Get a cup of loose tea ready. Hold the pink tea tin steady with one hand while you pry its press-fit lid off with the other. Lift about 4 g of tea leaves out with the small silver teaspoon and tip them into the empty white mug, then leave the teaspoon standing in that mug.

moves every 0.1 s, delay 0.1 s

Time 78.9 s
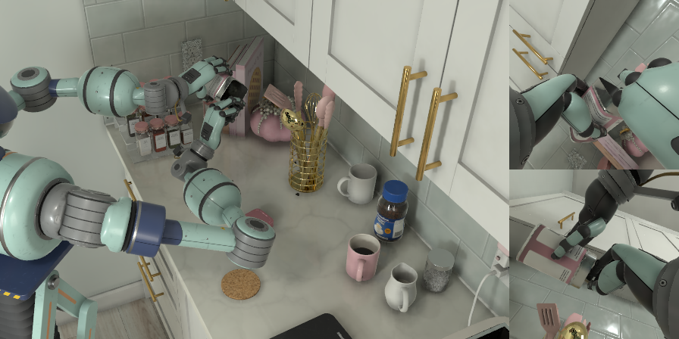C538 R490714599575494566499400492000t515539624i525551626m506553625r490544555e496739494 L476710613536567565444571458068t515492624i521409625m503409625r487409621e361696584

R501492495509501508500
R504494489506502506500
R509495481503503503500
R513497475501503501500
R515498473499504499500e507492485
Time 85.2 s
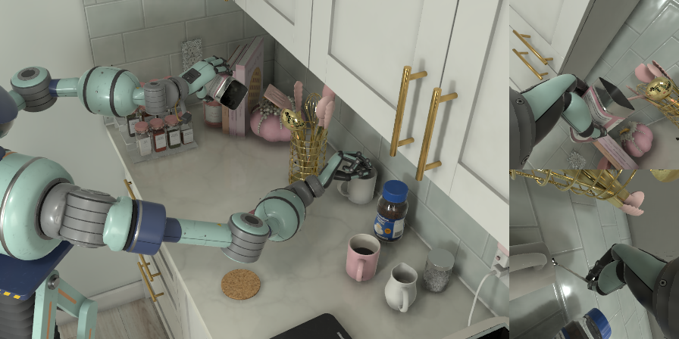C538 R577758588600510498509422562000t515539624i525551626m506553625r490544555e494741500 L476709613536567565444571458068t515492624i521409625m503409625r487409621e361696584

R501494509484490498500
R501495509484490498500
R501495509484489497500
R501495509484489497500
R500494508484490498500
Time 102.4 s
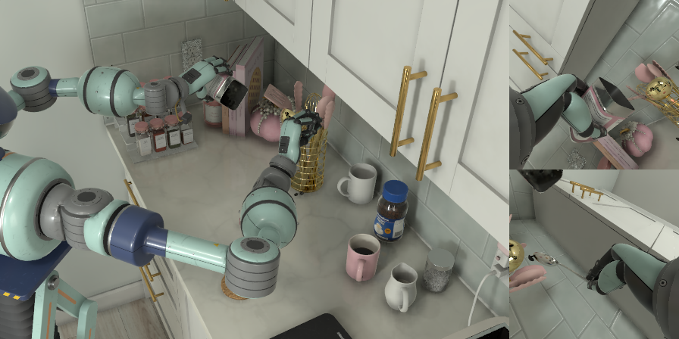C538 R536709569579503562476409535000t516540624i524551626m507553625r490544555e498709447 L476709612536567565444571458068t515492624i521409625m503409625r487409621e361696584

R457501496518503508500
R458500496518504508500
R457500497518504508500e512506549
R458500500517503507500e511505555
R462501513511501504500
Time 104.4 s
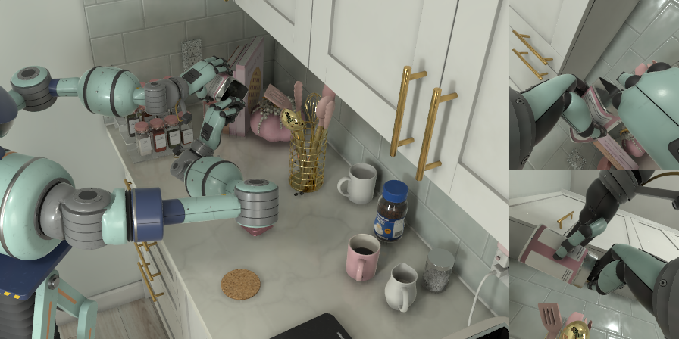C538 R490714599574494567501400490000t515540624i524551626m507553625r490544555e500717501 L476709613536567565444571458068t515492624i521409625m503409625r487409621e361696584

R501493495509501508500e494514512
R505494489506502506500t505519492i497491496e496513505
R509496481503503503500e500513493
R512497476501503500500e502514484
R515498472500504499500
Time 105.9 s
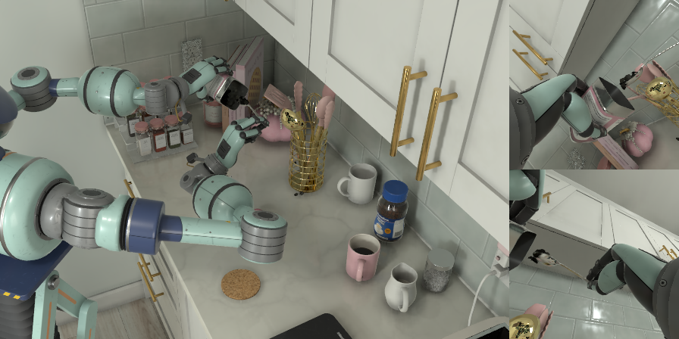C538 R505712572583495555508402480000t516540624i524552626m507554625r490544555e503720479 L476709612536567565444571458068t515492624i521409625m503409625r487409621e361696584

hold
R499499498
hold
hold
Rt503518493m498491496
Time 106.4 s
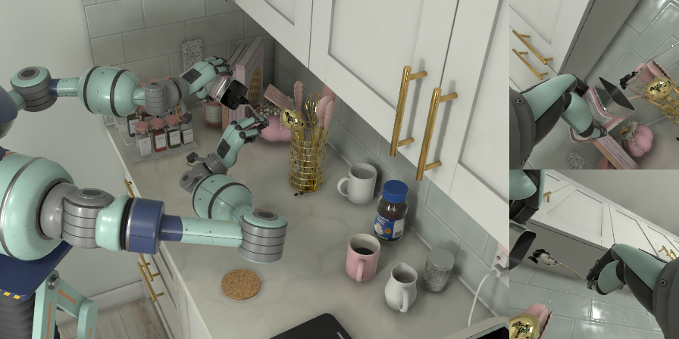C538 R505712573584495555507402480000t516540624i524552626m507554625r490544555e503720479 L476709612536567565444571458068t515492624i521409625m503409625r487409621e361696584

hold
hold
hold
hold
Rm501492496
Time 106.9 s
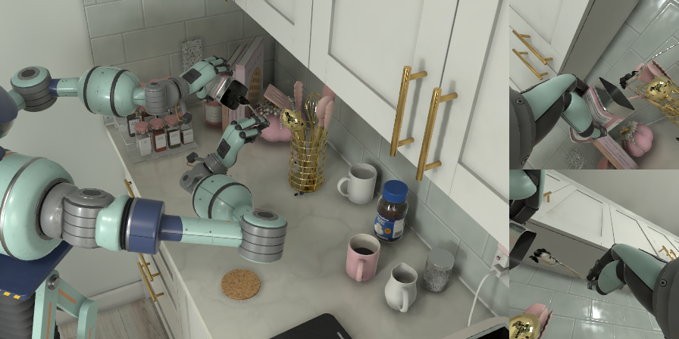C538 R505712573584495555507402480000t515540624i524551626m505554625r490544555e503720479 L476709613536567565444571458068t515492624i521409625m503409625r487409621e361696584

hold
hold
R498499501500499500500m499491496
R495500505501499500500
R492501511502498501500
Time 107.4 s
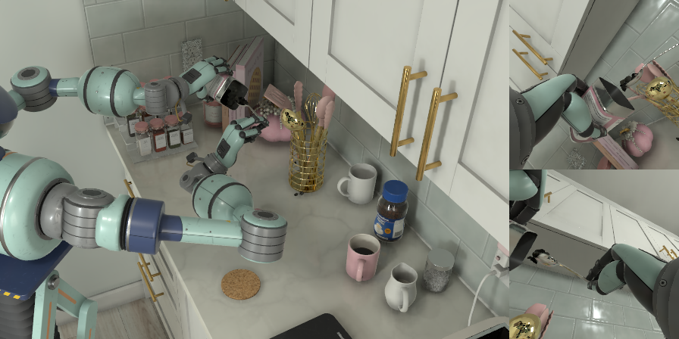C538 R505712573583495555508402480000t515540624i524551626m507554626r490544555e503720479 L476709613536567565444571458068t515492624i521409625m503409625r487409621e361696584

R489502516502498501500e497507530
R487502519502497501500e495507534
R485502520502497502500
R485503520504497503500
R487505518506497503500e489522532
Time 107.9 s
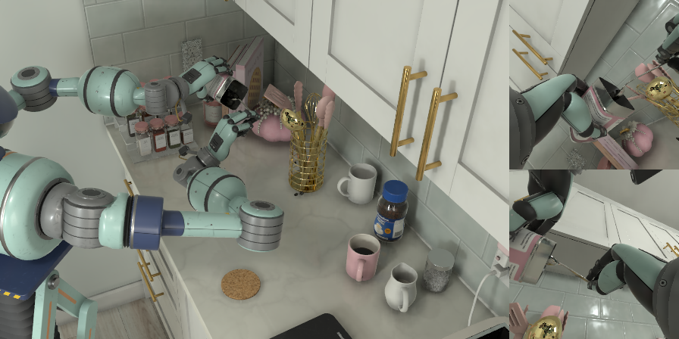C538 R499713583581496558511403477000t515540624i524551626m506554626r490544555e502723489 L476709613536567565444571458068t515492624i521409625m503409625r487409621e361696584

R490508512509498504500e487528528
R493510506512500506500e486529525
R495511504515501507500e483530527
R495511504514501506500e482530524
R497504501505501502500e488522512
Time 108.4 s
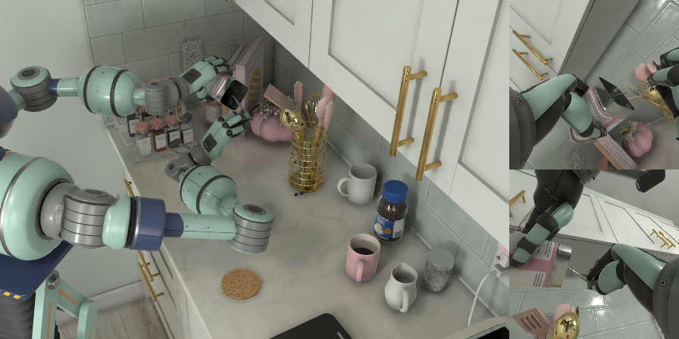C538 R495719589581491558521413456000t515540624i524551626m506554626r490544555e495737502 L476709613536567565444571458068t515492624i521409625m503409625r487409621e361696584

R499495498496500498500e496511500
R501489495490500495500m499490495e501503492
R502488494487499494500e503500489
R501487495486499494500
R501488496486499494500
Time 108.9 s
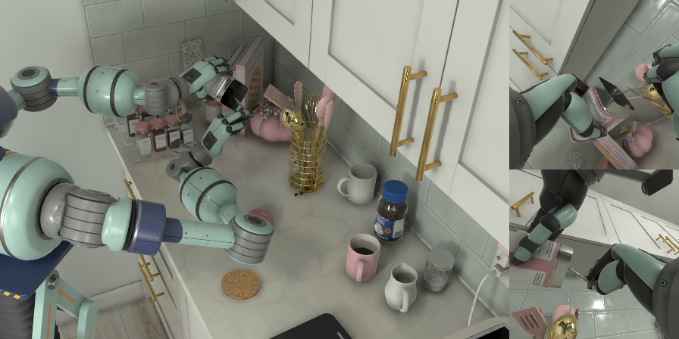C538 R496715589580494559516406469000t515540624i524551626m506553626r490544555e496739497 L476709612536567565444571458068t515492624i521409625m503409625r487409621e361696584

R501486496486499493500
R502488495488499494500
R504495492496500498500
R505502490505500501500
R507506487508500503500
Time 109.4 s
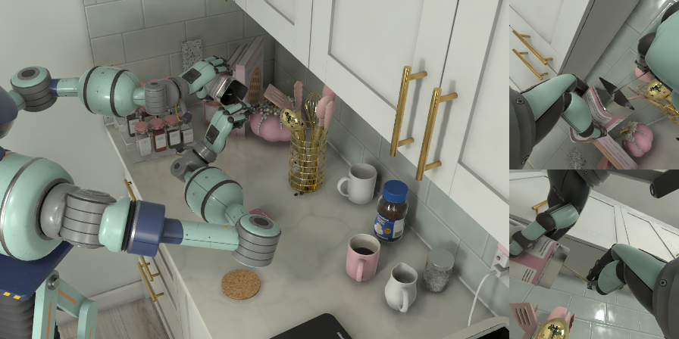C538 R497711586580498560509402485000t515540624i524551626m506553626r490544555e499732488 L476709612536567565444571458068t515492624i521409625m503409625r487409621e361696584

R511504484507500502500
R513502482504500501500
R513499480
R512498480
R511498481
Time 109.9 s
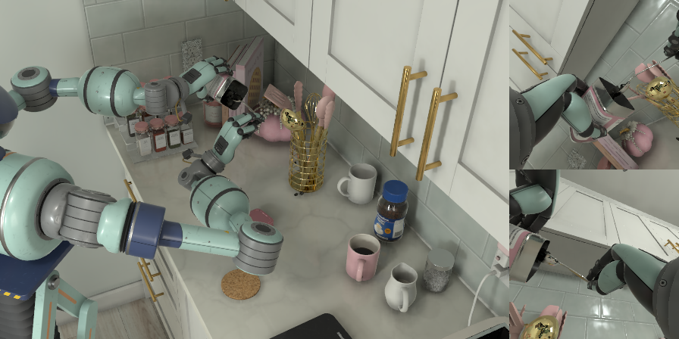C538 R504713578579495561511403477000t515540624i524551626m506553626r490544555e501730479 L476709612536567565444571458068t515492624i521409625m503409625r487409621e361696584

R509499486
R506499490
hold
R500499497
hold
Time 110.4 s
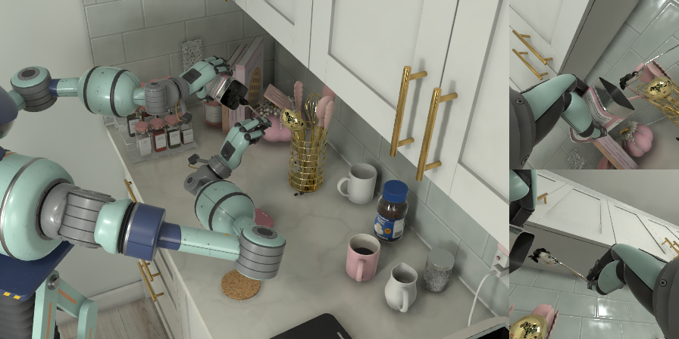C538 R507713574580495560511403477000t515540624i524551626m506553626r490544555e501727474 L476709613536567565444571458068t515492624i521409625m503409625r487409621e361696584

hold
hold
R500499498
hold
hold
R500499498
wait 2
R500500496500501501500
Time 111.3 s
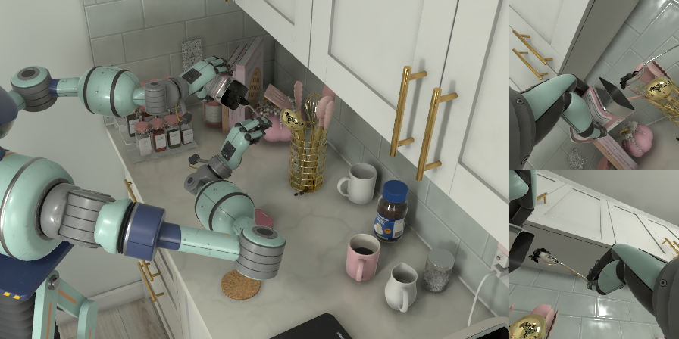C538 R507713574580495560511403477000t515540624i524551626m506553626r490544555e501727474 L476709613536567565444571458068t515492624i521409625m503409625r487409621e361696584

R501500494501502501500
R502500491501503501500
R503501489501504501500
R507501488501505501500
R511502490501504500500
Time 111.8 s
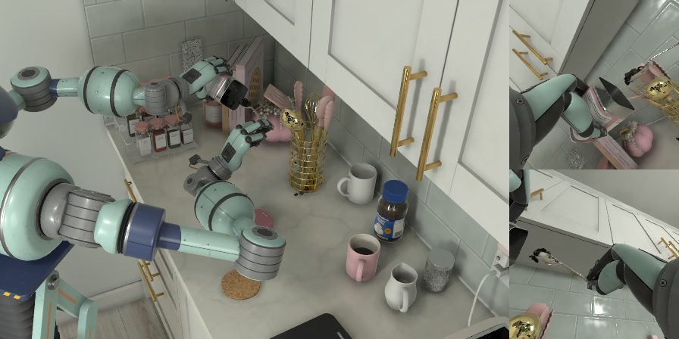C538 R508713571582496557512404476000t515540624i524551626m506553626r490544555e501727473 L476709613536567565444571458068t515492624i521409625m503409625r487409621e361696584

R517503493501504500500
R521504495501503500500t503518493i498491497m499490494
R526505495501504501500
R530506495500504501500e500501505
R534507495500504500500e500501506
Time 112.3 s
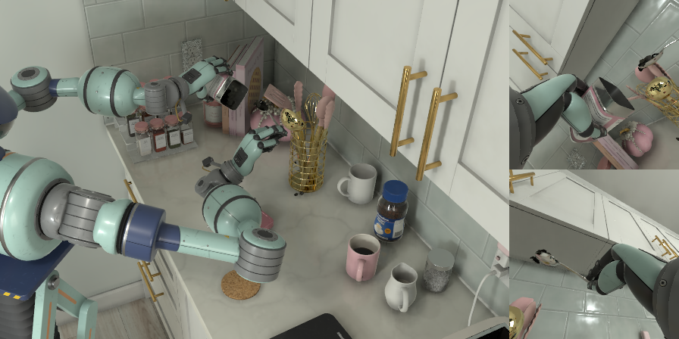C538 R520716567586496550511404473000t515539624i524551626m506553625r490544555e502725470 L476709613536567565444571458068t515492624i521409625m503409625r487409621e361696584

R537507494500504500500e500502507
R540508494501505501500
R540508494501505501500
R541508494500505501500
R540508494500505501500
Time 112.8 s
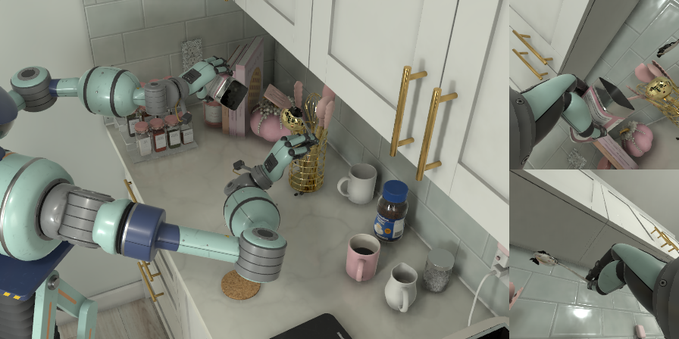C538 R540720565590496543509404472000t515539624i524551626m506553625r490544555e502724469 L476709613536567565444571458068t515492624i521409625m503409625r487409621e361696584

R540508494501505501500
R538508494501505500500
R535508495500505500500
R531508497499505501500
R527509500499505501500
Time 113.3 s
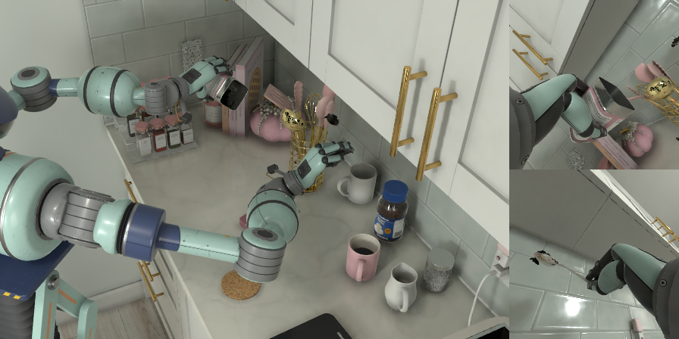C538 R559724563593496536507405471000t515539624i524551626m506553625r490544555e502726472 L476709613536567565444571458068t515492624i521409625m503409625r487409621e361696584

R523511502499506500500e496515531
R519513506498507499500
R517514509498507499500
R513519513497508500500
R511521515496510500500
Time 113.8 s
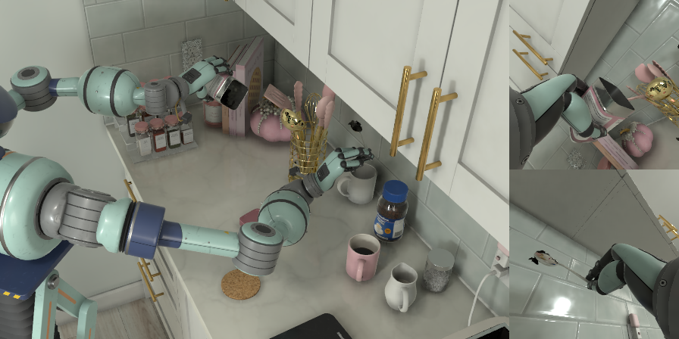C538 R573732566597497524503404473000t515539624i524551626m506553625r490544555e499734485 L476709613536567565444571458068t515492624i521409625m503409625r487409621e361696584

R508523518495511499500
R506523519495512499500
R502524518494511501500
R500522515493510502500
R497521509491509505500
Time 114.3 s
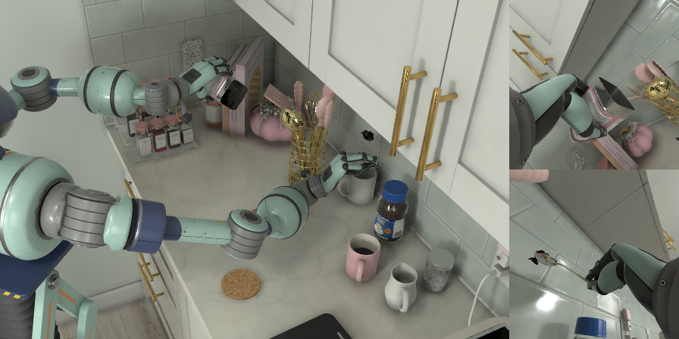C538 R577744575600498506499402481000t515539624i524551626m506553625r490544555e492742505 L476709613536567565444571458068t515492624i521409625m503409625r487409621e361696584

R494521504489508509500
R493520500487507511500
R493518499486505511500
R495513500484504509500
R497507502482502507500
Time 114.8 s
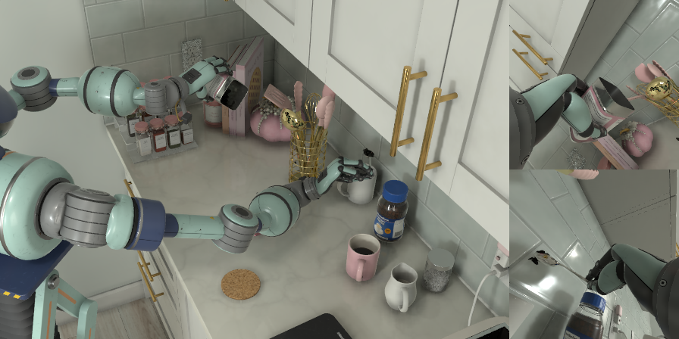C538 R576757578599513491514401504000t515539624i524551626m506553625r490544555e488745510 L476709612536567565444571458068t515492624i521409625m503409625r487409621e361696584

R498503504481501505500i497491496m499491496
R499500505481499503500
R500498506482496501500
R500497507483494500500
R500496507483492498500
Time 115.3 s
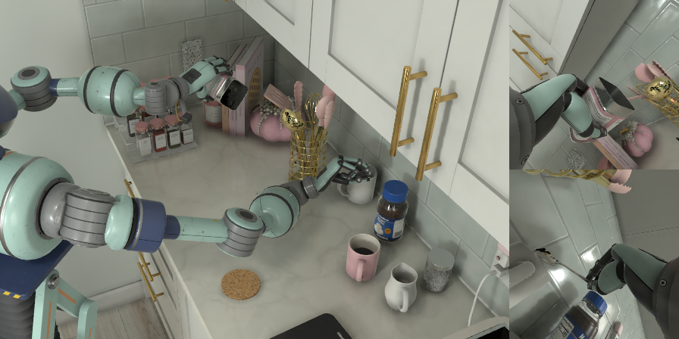C538 R576759582598515487519409537000t515539624i524551626m505553625r490544555e491743505 L476709613536567565444571458068t515492624i521409625m503409625r487409621e361696584

R500496509483490498500
R501495509484490497500e502491506
R501495509484490497500
R501495509484490497500
R501495509484489498500
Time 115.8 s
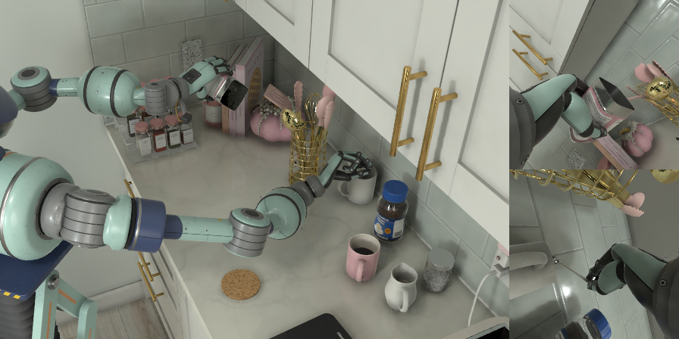C538 R577757588600509499508423563000t515539624i524551626m505553625r490544555e495738501 L476710613536567565444571458068t515492624i521409625m503409625r487409621e361696584

R501495510484489498500
R501495509484490498500
R501495509484490497500
R500495510484489497500
R501495509483489498500
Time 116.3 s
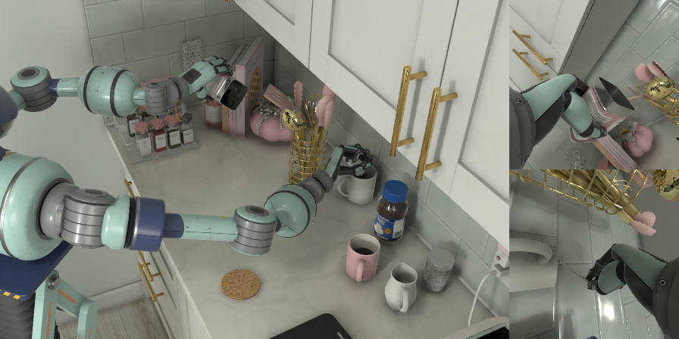C538 R579755595599506514492444583000t515539624i524551626m505553625r490544555e498732497 L476709613536567565444571458068t515492624i521409625m503409625r487409621e361696584

R500494509484490498500
R500493509484490497500
R500494509484489497500
R499494509484489498500
R498495508485490498500
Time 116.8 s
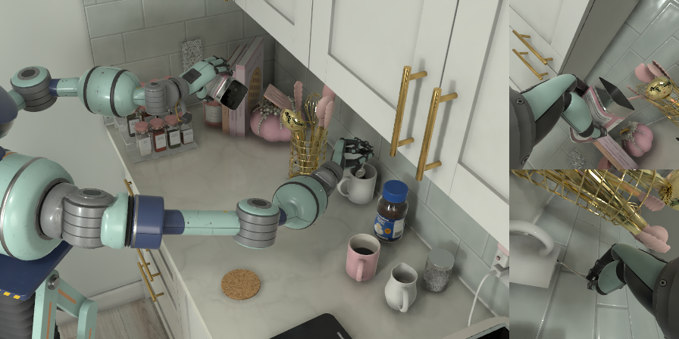C538 R580753603594509532471475592000t515539624i524551626m505553625r490544555e500725497 L476709613536567565444571458068t515492624i521409625m503409625r487409621e361696584

R497495504490493499500
R497497500495497500500
hold
hold
Rt502518493i497490496m500492495
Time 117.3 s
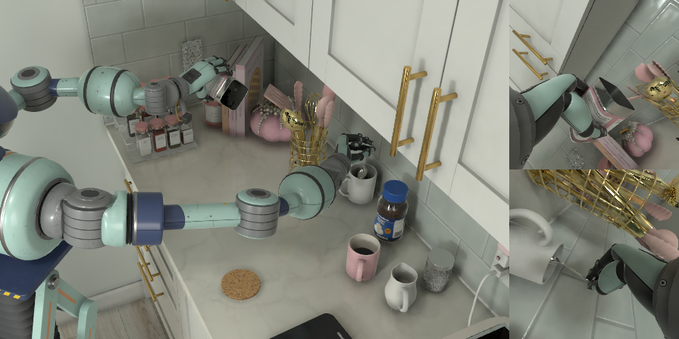C538 R581753606591512539463487592000t515539624i524552626m505553625r490544555e500722499 L476709613536567565444571458068t515492624i521409625m503409625r487409621e361696584

hold
hold
R493498497
hold
hold
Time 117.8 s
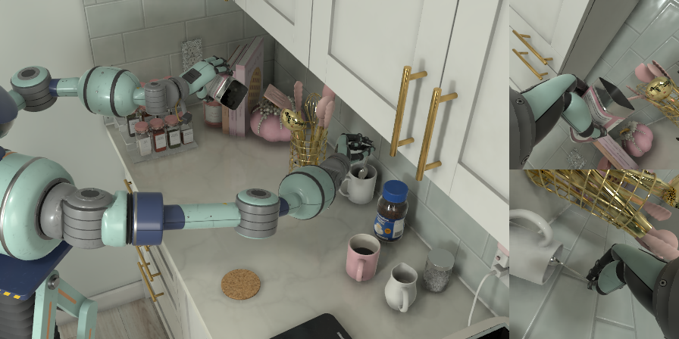C538 R581753606591512539463486592000t515539624i524552626m505553625r490544555e500722498 L476709613536567565444571458068t515492624i521409625m503409625r487409621e361696584

hold
hold
hold
hold
hold
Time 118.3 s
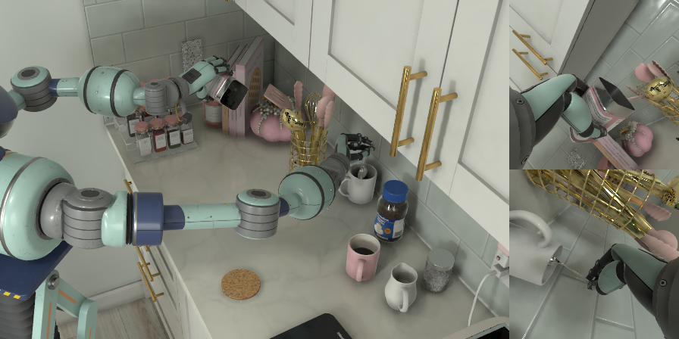C538 R581753606591512539463486592000t515539624i524552626m505553625r490544555e500722498 L476709613536567565444571458068t515492624i521409625m503409625r487409621e361696584

hold
hold
hold
hold
hold
